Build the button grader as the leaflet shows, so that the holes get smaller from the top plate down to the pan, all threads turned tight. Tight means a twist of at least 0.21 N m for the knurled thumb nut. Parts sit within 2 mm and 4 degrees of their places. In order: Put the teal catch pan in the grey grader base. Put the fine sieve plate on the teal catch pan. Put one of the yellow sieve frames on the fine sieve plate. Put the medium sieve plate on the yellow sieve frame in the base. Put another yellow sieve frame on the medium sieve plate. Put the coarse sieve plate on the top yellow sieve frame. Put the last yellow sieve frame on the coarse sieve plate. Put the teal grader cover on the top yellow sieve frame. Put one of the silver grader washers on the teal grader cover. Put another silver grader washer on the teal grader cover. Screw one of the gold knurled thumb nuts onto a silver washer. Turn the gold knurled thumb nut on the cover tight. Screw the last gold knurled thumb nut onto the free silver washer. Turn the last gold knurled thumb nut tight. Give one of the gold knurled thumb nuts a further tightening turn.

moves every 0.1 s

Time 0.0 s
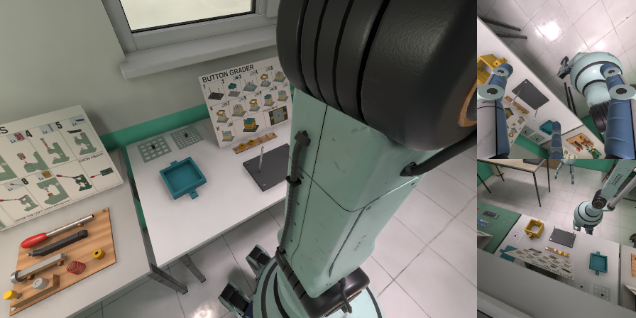C550 R598565314501600499438500422142t500418647i571541647m429541647e520509277

Rt500501500i499500500m501500500
R497501505500498500500t500512500i490494500m510494500
R493502514500494500500
R487504524499490501500t500510499i491495499m509495499
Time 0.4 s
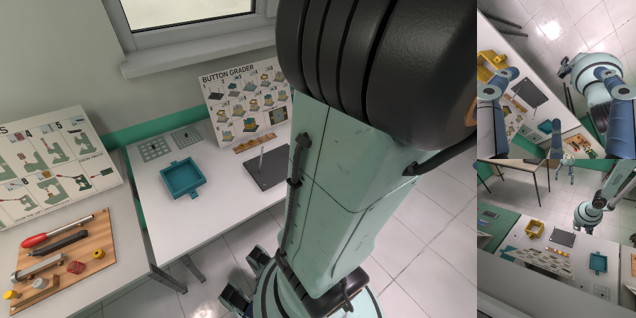C550 R596566318501600499443500418125t500429647i561535647m439535647e520509276

R481506532499486501500t500507499i491495499m509495499
R474508537499482501500t500506500i490495500m510495500
R468509539499480501500t500505500i490494500m510494500
R464510537499479501500t500506500i489494500m511494500
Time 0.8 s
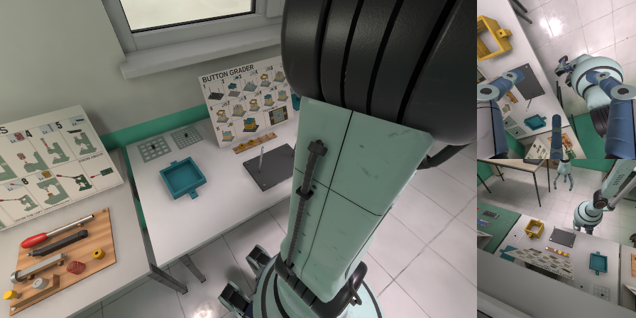C550 R583569334501600496467497406104t500437647i550529647m450529647e521509277

R462511534499479501500t500507500i490494500m510494500
R458512530499479501500t500508500i490494500m510494500
R456512526498479501500t500508500i490494500m510494500
R455511523498479501500t500509500i490494500m510494500
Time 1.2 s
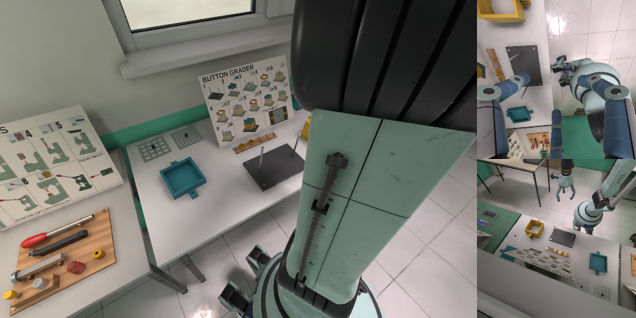C550 R564575347502600493500493400078t500446646i538522647m462522647e521509276

R454512521499479501500t500509500i490494500m510494500
R452513518499480501500t500511500i490494500m510494500
R450513515499480501500t500512500i490494500m510494500
R451514512499480501500t500512500i496497500m504497500
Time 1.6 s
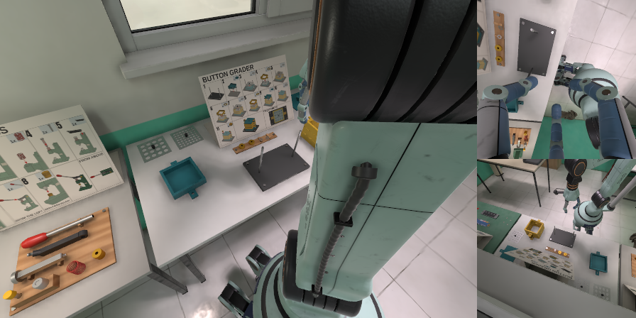C550 R543580354505599491530490405052t500460647i527515647m473515647e521509276

R450514509499480501500t500512500i495497500m505497500
R450515507498480501500t500512500
R449515506498480500500t500503499i493496498m507496498
R450515504499481500500t500513495i480489491m520489491
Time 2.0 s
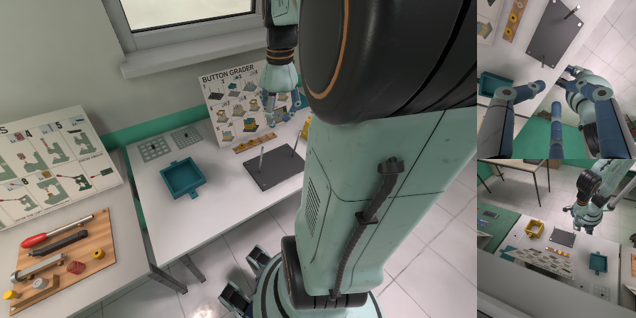C550 R521587357509599490557487419036t500471646i521512646m479512646e522509278

R450516502499481500500t500505499i494497498m506497498
R450517500499481500500t500512497i489494495m511494495
R451517500499481500500t500496503i511506505m489506505
R450518498499480500500
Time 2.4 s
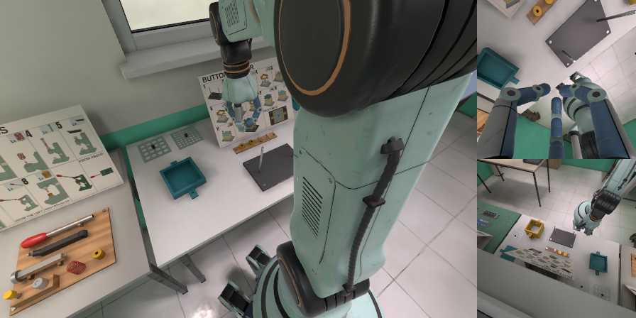C550 R499594357514599491578484440022t500478645i515509644m485509644e520510283

R451519497499481500500
R452519496499481500500
R452520495499480499500
R452522494499480499500
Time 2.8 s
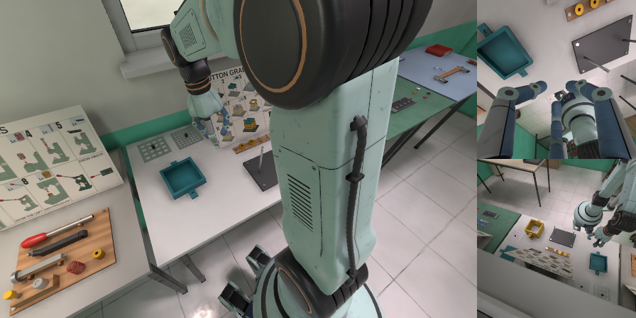C550 R478603355518598495592481466036t500474647i522513647m478513647e514513290

R453523493499479499500
R454524493499479499500
R455525492499479499500
R456527492500477499500
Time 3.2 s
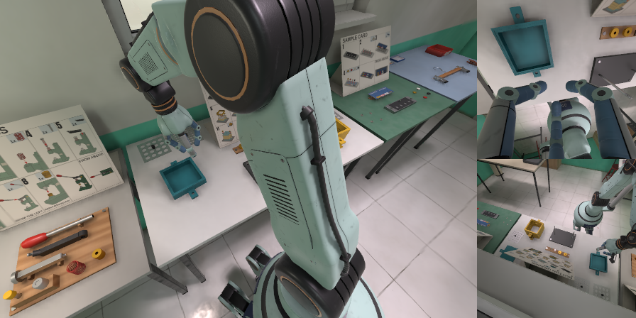C550 R457613351522597500597478498036t500474647i523513647m478513647e503518296

R457529491500476499500
R459532490500476499500
R461534491501475499500
R466535492501475498500
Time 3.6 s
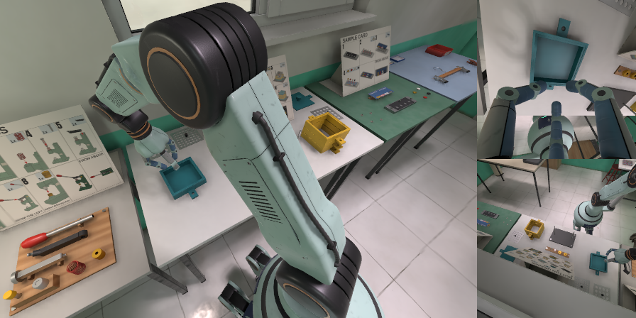C550 R440627347524597510590474534036t500474647i523513647m477513647e490526299

R472535492501475498500
R480532494501480499500
R489526497500488500500
R495517499500494501500
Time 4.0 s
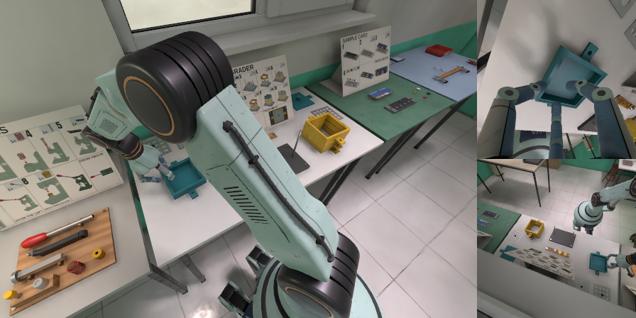C550 R432640345523596516578472556036t500474647i523513647m477513647e481532300

hold
hold
hold
hold
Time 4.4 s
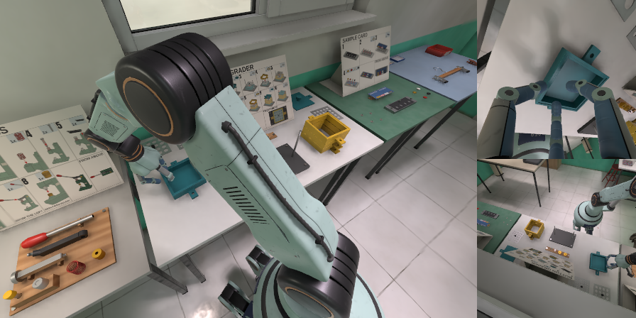C550 R431641345522596517578472556036t500474647i523513647m477513647e481533300

R502509500
R504518501
R503521501
R501520500t500505500i495498500m505498500
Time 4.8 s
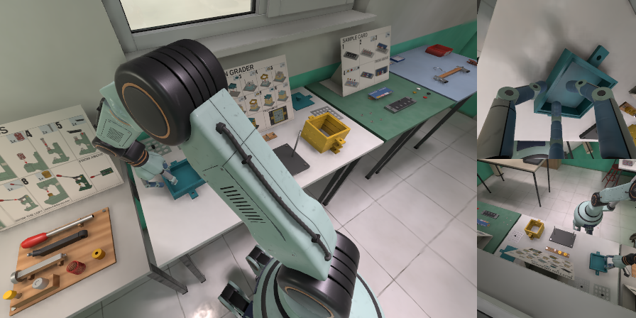C550 R433648345522596517578472556036t500474647i522513647m478513647e479535302

R500517500
R500512500t500505500i495497500m505497500
R500507500t500505500i495497500m505497500
Rt500505500i495497500m505497500
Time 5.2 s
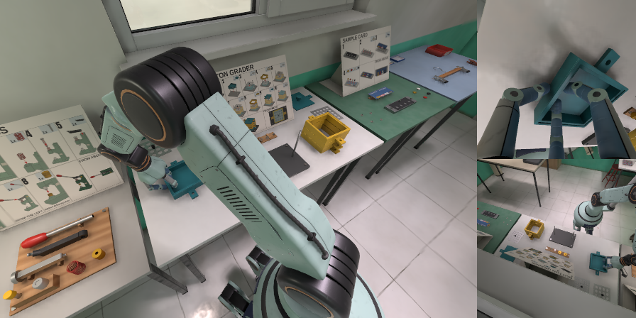C550 R432653345522596517578472556022t500481647i516510647m484510647e477538303

Rt500505500i495497500m505497500
Rt500499500i495497500m505497500
Ri495497500m505497500
Ri495497499m505497499
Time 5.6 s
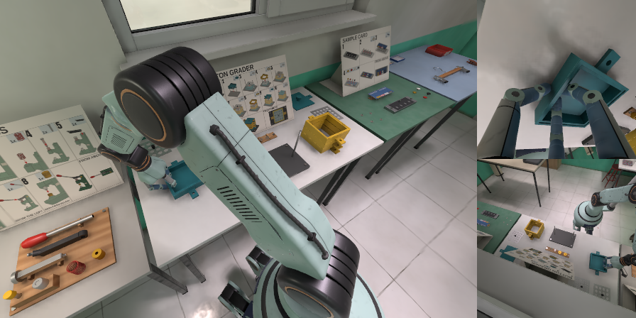C550 R432653345522596517578473556014t500481647i511507647m489507647e477537303

Ri494496499m506496499
Ri495497499m505497499
Ri495497500m505497500
Rt500506498i493496496m507496496
Rt500518491i480488484m520488484
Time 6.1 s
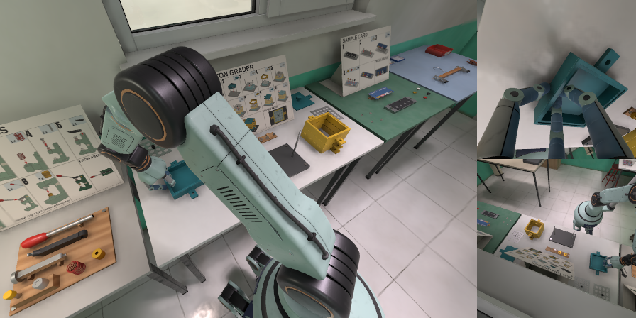C550 R432653345522596517578473556007t500481647i506504647m494504647e477537303

Rt500528483i469482470m531482470
R500498500t500531480i467480465m533480465
R501492500500499500500i467481467m533481467
R502485501500497500500t500529482
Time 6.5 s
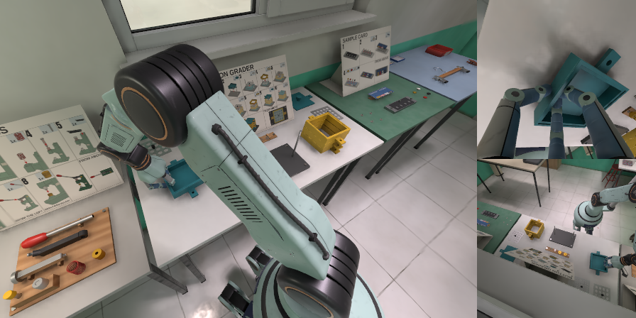C550 R433651346521596517577473557003t500484645i505504645m495504645e478537303

R509478506500492499500
R518473513500486499500
R528470518500483500500
R536470521500482500500
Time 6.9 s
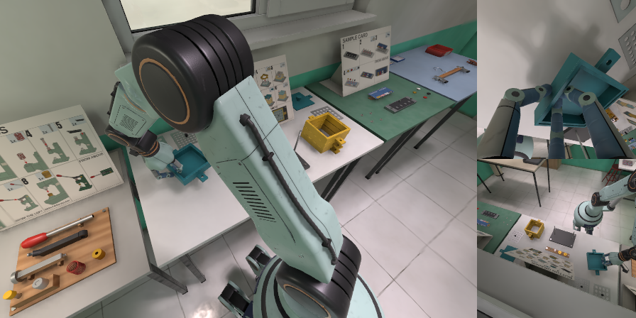C550 R442639352517596521563473573003t500484645i505504645m495504645e487529300

R541471521501483500500
R543473519501484499500
R545474518500484499500
R546475516500484499500
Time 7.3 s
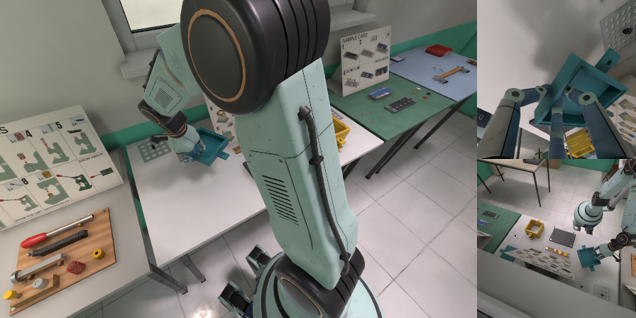C550 R462627361511596525543473586003t500484645i505504645m495504645e502519296

R547476514501485499500
R548478512501485499500
R550479509500484499500
R551480507500484499500
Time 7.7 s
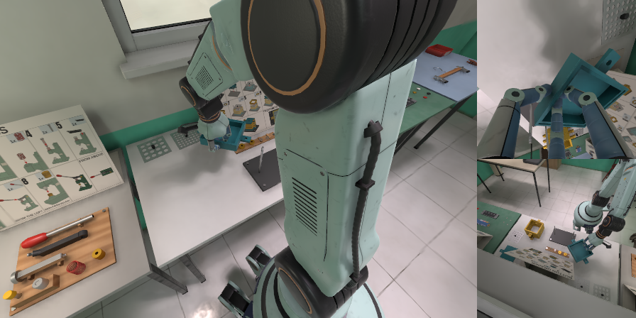C550 R483618366506596527521473594003t500484645i505504645m495504645e515512287

R552481505501485499500
R552483503501485499500
R552484500500484499500
R553485498500484499500
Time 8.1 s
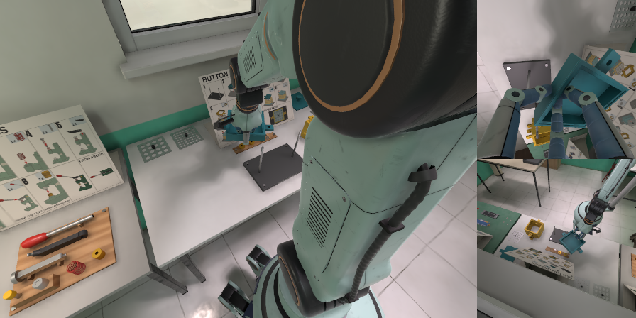C550 R506611367499596528497472596003t500484645i505504645m495504645e522509277

R553488495500484499500
R553490491500484499500
R552493489501483499500
R550496486500482499500
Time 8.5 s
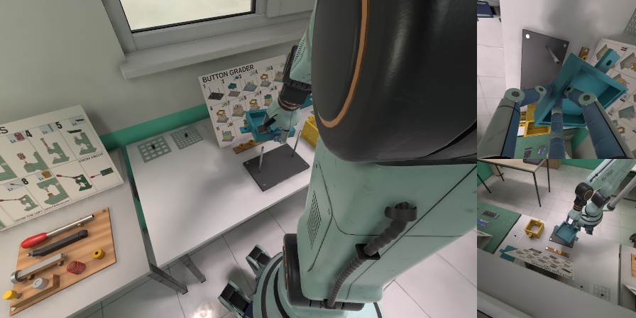C550 R529607363492596527473472592003t500484645i505504645m495504645e521509270

R544501486500483499500
R535506487500485499500
R523510491500487499500
R511512495500491499500
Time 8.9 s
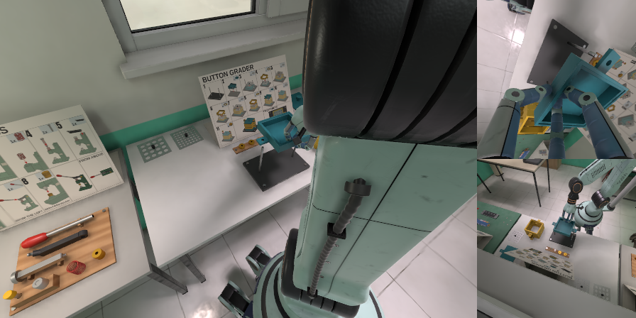C550 R543610358487596525453472584003t500484645i505504645m495504645e520509273

R504508498500495499500
hold
R500499500500500500500
hold
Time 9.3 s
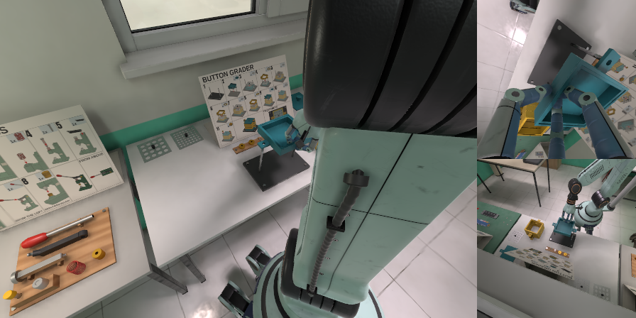C550 R543611358487596524451473583003t500484645i505504645m495504645e521509274

R500500500
R500502500
R499504500501500501500
R499504500
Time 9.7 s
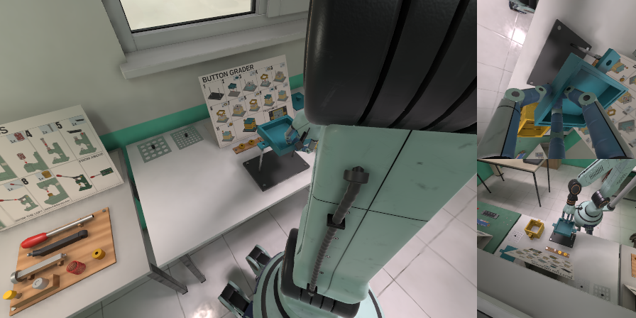C550 R543613358486596524451472583003t500484645i505504645m495504645e521509275

R500503500
R500504500
R500504500
R500506500
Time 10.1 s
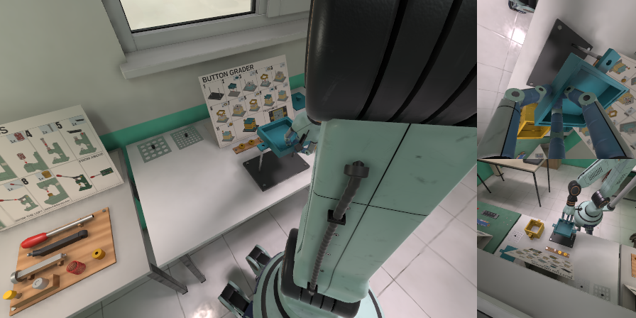C550 R543615358486596525451472583003t500484645i505504645m495504645e521509276

R500507500
R500508500
R500509500
R500508499
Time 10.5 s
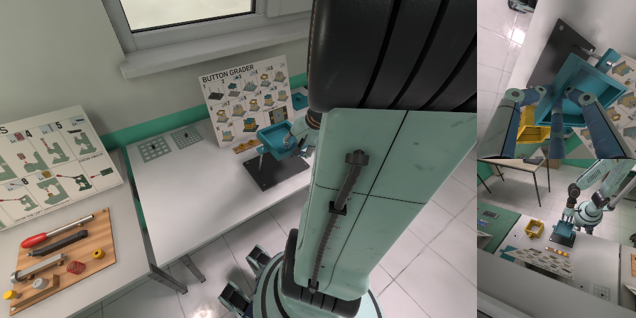C550 R543619358486596524451472583003t500484645i505504645m495504645e522509278

R500506499
R500504500
R500501500
hold
hold
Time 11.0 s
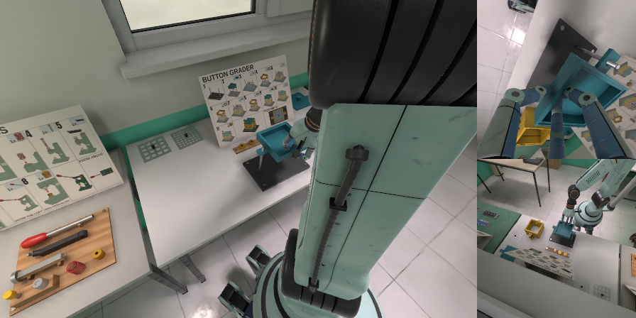C550 R543620358486596525451472583003t500484645i505504645m495504645e522509279

R500508500
R500517500
R500524500
R501529499
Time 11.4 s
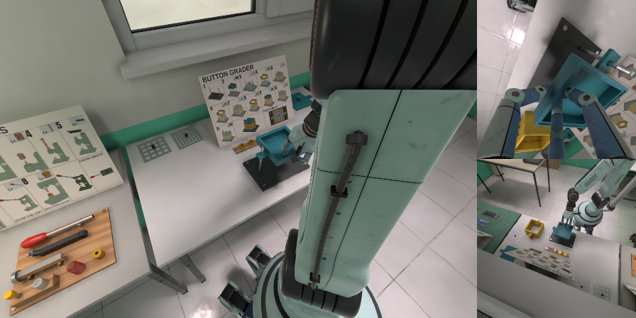C550 R543627358486596524451472583003t500484645i505504645m495504645e524510284

R501532499
R500533500
R500531500
R500527499501500500500
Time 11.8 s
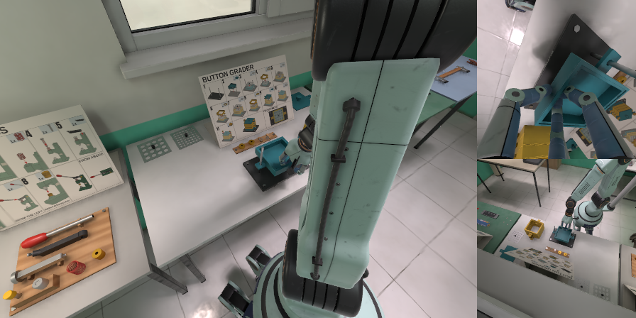C550 R543642359486596525451472582003t500484645i505504645m495504645e528513297

R500521499
R500515499
R500510499
R501507500500500500500t500527483i468480468m532480468
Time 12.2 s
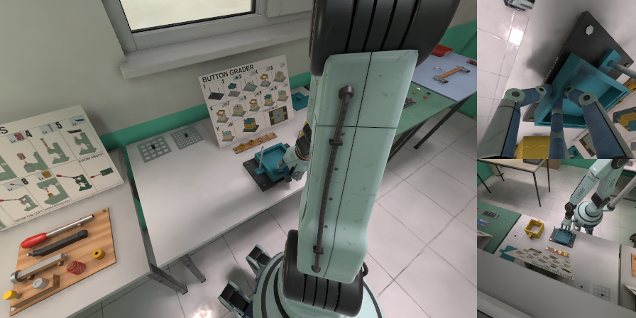C550 R543649358486596525451471582003t500484645i505504645m495504645e529515304

Rt500520489i477485479m523485479
R500500499t500505497i498497494m502497494
Rt500494501i514507500m486507500
Rt500492501i515507501m484507501
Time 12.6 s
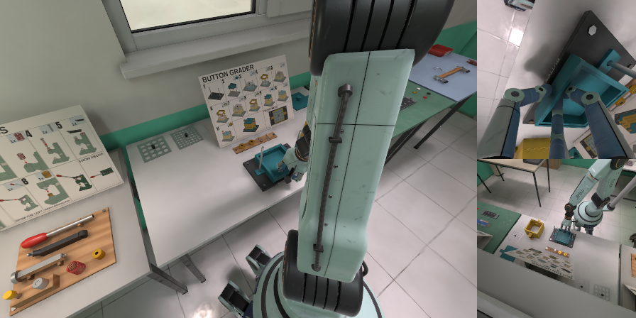C550 R543650358486596525451471582009t500483645i507507644m493507644e530516305

Rt500491502i516506503m483507503
R500500500i509504502m491504502
Rt500498501i503501501m498501501
Rt500501500
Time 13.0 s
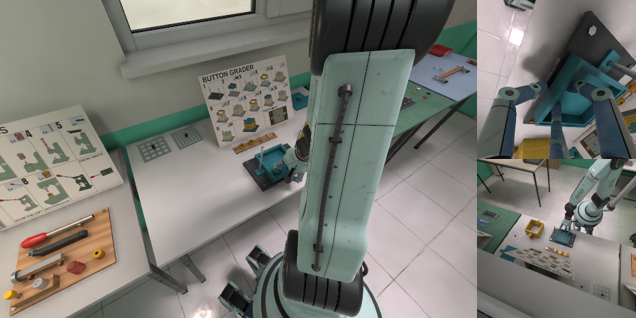C550 R543650358485596525451471582034t500475647i522512647m478512647e530516305

Ri499500500
hold
Ri499500500
hold
R500498500t500501500i499499500m501499500
R500490500t500505498i494496497m507496497
R499481501t500501500i499499500m501499500
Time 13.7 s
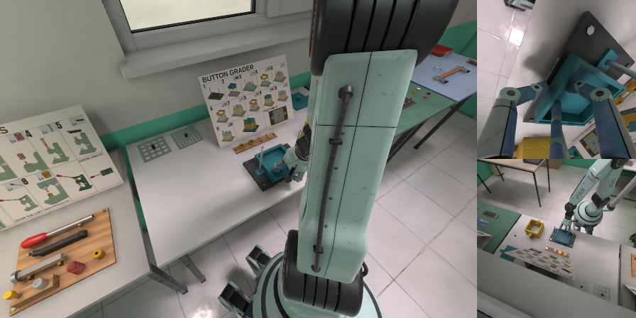C550 R543648358485596525451471582029t500477646i519511646m481511646e529515303

R497470504500498499500t500505498i493496497m507496497
R494462509499496499500t500498501i502501501m498501501
R488459517498494499500t500503499i496498498m504498498
R481461523498494498500t500498502i503502502m497502502
